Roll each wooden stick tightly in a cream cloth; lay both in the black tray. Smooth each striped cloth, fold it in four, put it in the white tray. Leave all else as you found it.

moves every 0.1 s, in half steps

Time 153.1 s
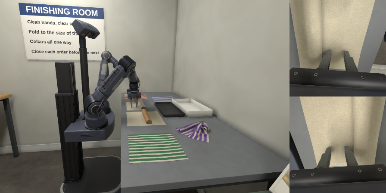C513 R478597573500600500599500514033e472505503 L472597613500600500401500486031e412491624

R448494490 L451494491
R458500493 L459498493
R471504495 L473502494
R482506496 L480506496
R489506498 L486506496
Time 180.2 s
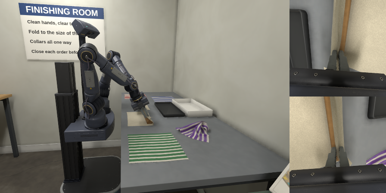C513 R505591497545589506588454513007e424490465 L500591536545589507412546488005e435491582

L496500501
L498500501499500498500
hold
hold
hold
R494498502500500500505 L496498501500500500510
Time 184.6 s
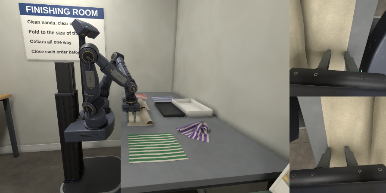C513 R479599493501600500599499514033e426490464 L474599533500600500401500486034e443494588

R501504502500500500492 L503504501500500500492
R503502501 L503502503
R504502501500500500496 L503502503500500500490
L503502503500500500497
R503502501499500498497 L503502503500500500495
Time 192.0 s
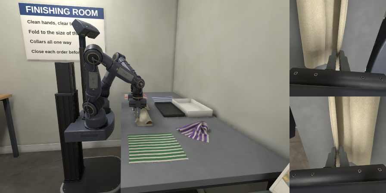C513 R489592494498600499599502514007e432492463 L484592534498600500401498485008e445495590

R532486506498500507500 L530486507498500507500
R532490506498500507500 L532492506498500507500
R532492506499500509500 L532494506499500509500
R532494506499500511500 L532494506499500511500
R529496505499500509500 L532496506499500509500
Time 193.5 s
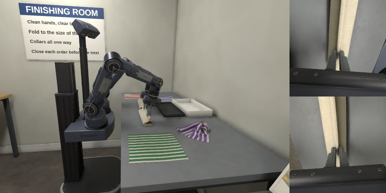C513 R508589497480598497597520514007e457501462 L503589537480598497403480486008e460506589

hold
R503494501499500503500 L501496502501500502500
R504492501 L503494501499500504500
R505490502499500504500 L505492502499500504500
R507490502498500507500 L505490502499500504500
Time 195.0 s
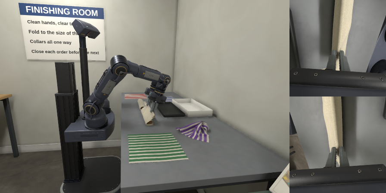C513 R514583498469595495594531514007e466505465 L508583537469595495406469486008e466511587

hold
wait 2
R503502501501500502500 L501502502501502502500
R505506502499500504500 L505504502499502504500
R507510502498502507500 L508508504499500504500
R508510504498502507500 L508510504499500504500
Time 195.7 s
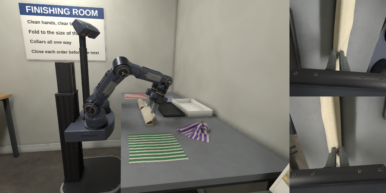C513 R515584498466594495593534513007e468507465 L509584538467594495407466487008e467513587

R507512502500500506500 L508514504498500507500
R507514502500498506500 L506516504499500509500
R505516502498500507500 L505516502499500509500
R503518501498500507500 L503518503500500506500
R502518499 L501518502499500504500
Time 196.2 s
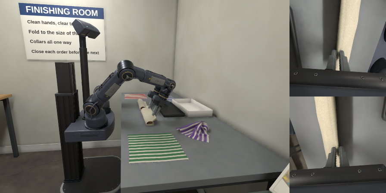C513 R517589498459591495590541513007e474512467 L512589538460591495410459487008e472519585

R500516500499500503500 L499516503
R498512501 L499514503
R498510501 L499510503501500502500
L498506501
hold
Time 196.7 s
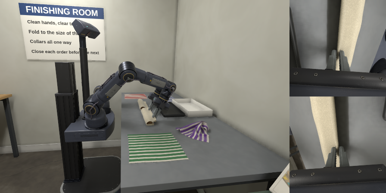C513 R517592498458591494590542513007e476513467 L512592538458591495410458487008e474521585

hold
hold
R501500502500500500505 L499498503499500498505
R503502503499500503513 L501500504497500499513
R503502503 L503502503
R505502502500500500521 L505502502500500500521
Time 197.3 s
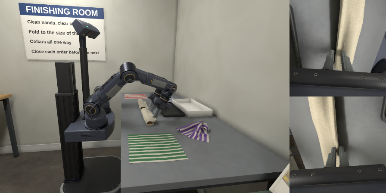C513 R518593499457590494589543512013e477515468 L513593538458591494410458488025e474521585

R505502502 L505502502
R505502502500500500514 L505502502500500500505
R505502502 L505502502
R503502503 L504502501
R501500502
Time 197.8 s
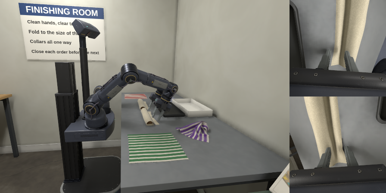C513 R520594499457590494589543512034e479516468 L514594538458591494410458488034e475523584

hold
hold
R494488500500500494503 L494490502500500494503
R489480499502500487507 L488482502502500487508
R483476499502500482500 L483476499503500484500
R483478499504500480515 L482478498504500482516
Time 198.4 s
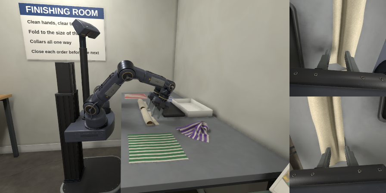C513 R518591499465594495593535513040e473511466 L513591538465594495407465487042e471517586

R480484498503498478500 L481486500503500478500
R477490500502498476512 L478490499502500476511
R474492498504500473500 L474494498504500473500
R472496497505500471507 L472496497503500472508
R473500496504500475500 L473500496504500475500
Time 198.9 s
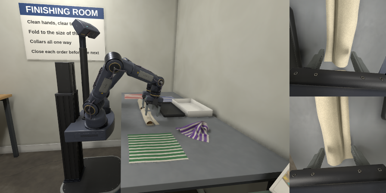C513 R512589498489599498598512515068e456500462 L507589537488599498402488486069e459505589

R476508498504500480500 L476508498504500480500
R483522499501500485500 L483522499501500485500
R489530499501500491500 L490530501501500491500
R496530501 L496532501
R498526501 L496526499
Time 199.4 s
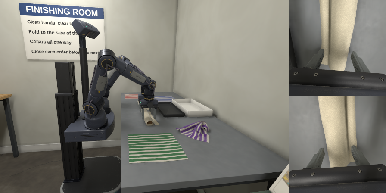C513 R509595497500600500599500514068e450498461 L503595537500600500401500486069e455501588

R498518501 L496518501
R496512501 L496512501
R496506501 L498506501
hold
hold
hold
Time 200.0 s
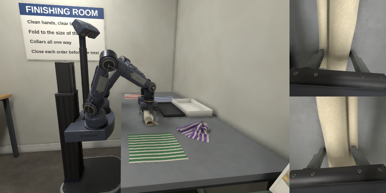C513 R509598497500600500599500515068e452499461 L503598537500600500401500486069e456502588

R498498501500500500497 L499498503499500498497
hold
L498500501500500500500
L498500501
hold
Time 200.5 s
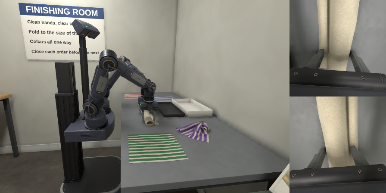C513 R509598497500600500599500515065e452499461 L503598537500600500401500486069e456502588

R499498503499500498497
hold
R498498501500500500497 L498498501500500500497
hold
R498500501500500500497 L498498501500500500497
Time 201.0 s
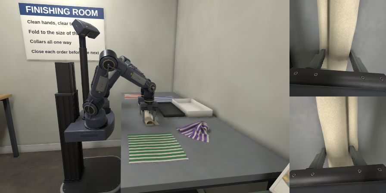C513 R509598497500600500599500515059e452499461 L503598537500600500401500486063e456502588

hold
R498498501500500500497 L498500501500500500497
hold
R499498503500500500497 L499498503500500500497
hold
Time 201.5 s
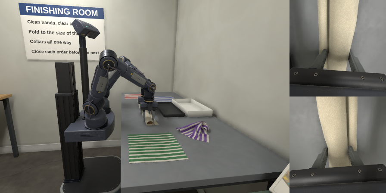C513 R509598497500600500599500515050e452499461 L503598537500600500401500486053e456502587

R499498503500500500497 L498498501499500498497
R498498501
R498498501499500498497 L498498501500500500497
hold
R498498501500500500497 L499500503500500500497
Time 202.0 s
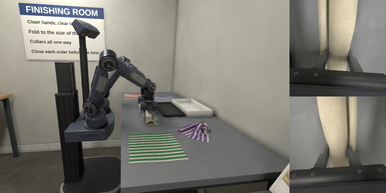C513 R509598497501600500599499515044e452498461 L503598537500600500401500486048e456502587

hold
R498500501500500500497 L498500501500500500497
L498498501
R498500501500500500497 L498498501500500500497
hold
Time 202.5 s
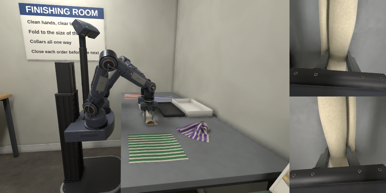C513 R509598497500600500599500514040e452499461 L503598537500600500401500486040e456502587

L498498501500500500497
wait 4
R499492503 L499492503
R499484503 L501484502497500499500
R501478502 L501476502
R501474504498500501500 L501474502
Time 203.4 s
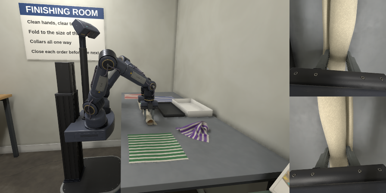C513 R509595497500600500599500514040e451498461 L503595537500600499401500486040e455501589

R501472504 L501472504
R504472507 L504472505
R510472516 L510470516
R517470530 L519470530
R524472545e530512507 L524472545
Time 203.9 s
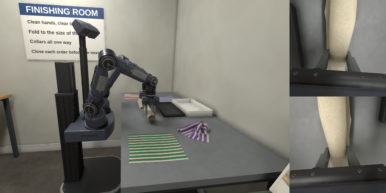C513 R512588501500600500599500514040e451498463 L506588540500600499401500486040e453500591

R527474554 L526474552
R523482556 L523482556
R521488556 L521490554
R517496557 L517496556
R516500558 L515498556
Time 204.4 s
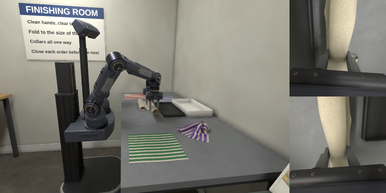C513 R518584514500600499599500514040e461501468 L512584554500600499401500486040e452500599

R514500561 L514500559
R512500561 L512502559
R509502558 L509502558
R507502552 L507502552
R507504544 L506504542
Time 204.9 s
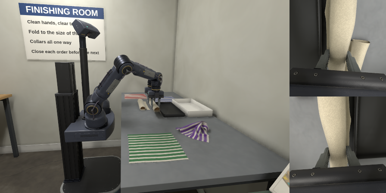C513 R522585531500600499599500514040e470505476 L516585571500600499401500486040e451500606

R505506534 L503506535
R503510527 L503510527
R501514523 L501514523
R500514519 L500516519
R499512515 L499512515
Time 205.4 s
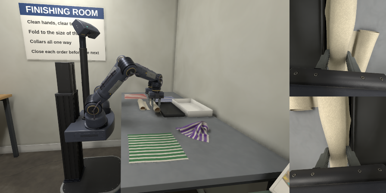C513 R523588539500600499599500514040e475508481 L518589578500600499401500486040e451501609

R498506507
L498500501
hold
R500498500
hold
R498498501
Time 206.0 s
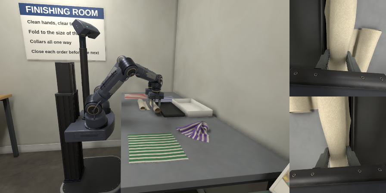C513 R523589539500600499599500514040e475508482 L518589579500600499401500486040e451501610

hold
hold
L499498498
R497498499
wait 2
L497498499
hold
R503498501 L502498499
R511498502 L511498501
R520498504 L520500502
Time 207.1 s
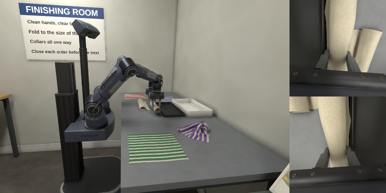C513 R525589539500600499599500514040e476508482 L519589579500600500401500486040e452501609

R525498504 L524498502
R527498506502502499500 L527498504
R532498506 L531498504
R534498505 L533498504500500500500
R534498505 L533498504
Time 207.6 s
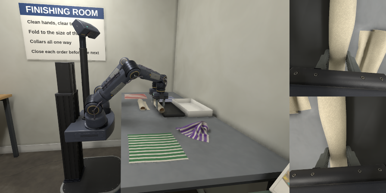C513 R533590541500600500599500514040e480512485 L527589580500600499401500486040e458505608

R534498505 L534500505
R534500505 L533500504
R534500505 L533500504
R534502505 L534502505
R534506505 L534504505
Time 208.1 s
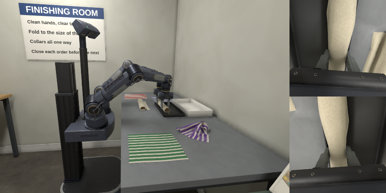C513 R542590542500600500599500514040e485518490 L536590581500600500401500486040e465511606

R532508506 L531510504
R529512505 L528514503
R527516506 L527516504
R527516506 L527514504
R527510506 L527510504
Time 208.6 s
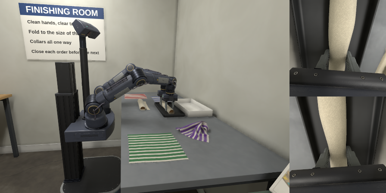C513 R551594543500600500599500514040e490525495 L546594583500600500401500486040e471519604

R525504504 L522506503
R520502504 L520504502
R513500502 L513500502
hold
hold
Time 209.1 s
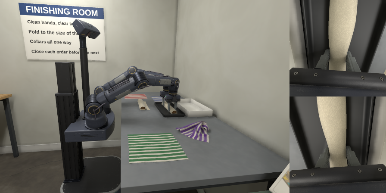C513 R556595544500600500599500514040e492529499 L550595584500600499401500486040e475523602

L497498499
hold
R500500500 L500498500
R504500501 L504498501
R511500502 L511500501
R514500504 L513502502501500502500
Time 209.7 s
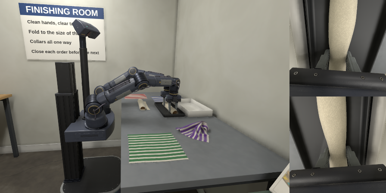C513 R558596544500600500599500514040e493530500 L552596584500600500401500486040e476525602

R516500503 L516500503
R516500503 L515500501
R514500504501500497500 L513500502
R510500503 L509500501502500499500
R507498502 L506500500
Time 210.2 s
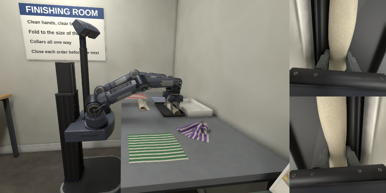C513 R562596545501600500599499514040e495534503 L557596584500600501401500486040e479531599

R503498501500500500500 L502500499500500500497
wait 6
R498500501 L497500499
hold
R498502501 L497502499
L497504499
R497498499 L498498501
R498498501
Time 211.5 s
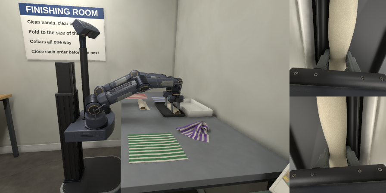C513 R563596545500600500599500514040e495535504 L557596585500600500401500486040e480532599

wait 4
R497498499500500500512 L497498499500500500512
L497500499
hold
R496500501
hold
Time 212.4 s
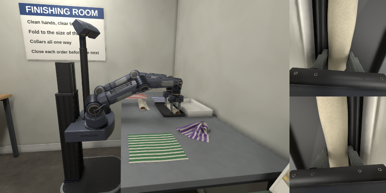C513 R563596545500600500599500514052e495535504 L557596584500600500401500486052e480532599

hold
hold
hold
R497484499 L496484501
R497470499 L496468501
R496460499 L496460499499500498500
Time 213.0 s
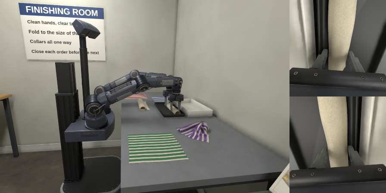C513 R563593545500600500599500514052e495534505 L557593585500600500401500486052e480531598

R494458500 L494458500
R492464503 L491464503
R485472505498500501503 L484472508500500500503
R463480517 L463480517
R439484527500500500507 L440484529500500500507
